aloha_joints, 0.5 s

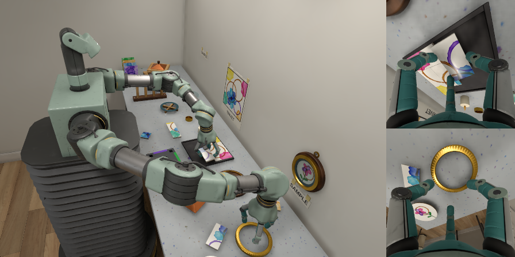R joints 103 53 -121 62 -100 90 -142, 556 -502 96, 0 0 -100, 50 -87 0, 72, tips 0 -44 147, 38 22 147, -38 22 147. L joints 86 6 -99 79 -131 94 -127, 555 -27 41, 17 2 -99, -98 -10 -17, 61, tips 0 41 147, 32 -19 146, -32 -19 146. Torso joints 331. Base. Camera 155 -910 876, 27 77 -59, 96 -29 6
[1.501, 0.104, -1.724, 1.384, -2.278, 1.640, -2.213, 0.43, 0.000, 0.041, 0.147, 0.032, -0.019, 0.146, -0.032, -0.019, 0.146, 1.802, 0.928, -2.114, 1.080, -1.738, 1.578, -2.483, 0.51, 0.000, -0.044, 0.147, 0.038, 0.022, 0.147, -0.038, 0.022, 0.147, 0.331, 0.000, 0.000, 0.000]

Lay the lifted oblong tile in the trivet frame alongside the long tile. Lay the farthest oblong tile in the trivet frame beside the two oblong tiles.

[1.480, 0.095, -1.732, 1.370, -2.289, 1.621, -2.205, 0.33, 0.000, 0.039, 0.147, 0.031, -0.018, 0.146, -0.032, -0.018, 0.146, 1.802, 0.928, -2.115, 1.080, -1.738, 1.578, -2.483, 0.51, 0.000, -0.044, 0.147, 0.038, 0.022, 0.147, -0.039, 0.022, 0.147, 0.331, 0.000, 0.000, 0.000]
